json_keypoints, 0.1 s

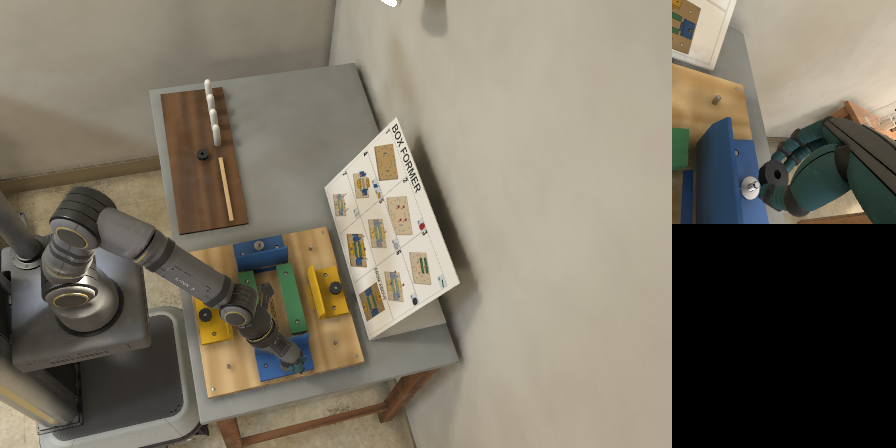R 461 -238 83, 0 0 -100, 68 -73 0, 22, tips 13 22 104, 20 57 105, 5 57 105. Base. Camera 354 -593 1375, 20 44 -88, 97 -24 9
{"arm": {"points": [460.7, -237.8, 203.2, 446.5, -222.6, 83.2, 474.9, -253.2, 83.2], "thumb": [13.2, 22.4, 103.9], "index": [20.3, 56.8, 105.1], "middle": [4.9, 56.7, 104.9]}, "base": [0.0, 0.0, 0.000]}

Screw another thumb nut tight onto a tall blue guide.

{"arm": {"points": [460.7, -239.4, 193.6, 451.4, -229.5, 73.6, 469.8, -249.4, 73.6], "thumb": [14.6, 38.3, 99.3], "index": [19.1, 48.7, 103.0], "middle": [5.4, 49.4, 102.7]}, "base": [0.1, 0.2, 0.000]}
